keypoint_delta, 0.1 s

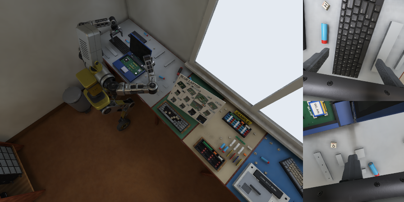R -39 1188 867, 10 99 9, 74 -13 66, 0. L -405 1157 1296, -1 100 0, -75 -1 -66, 110. Base. Camera 1268, -2 91 41, 100 2 0

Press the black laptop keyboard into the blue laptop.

R500500500 L501500500500500501499500501 B500500500
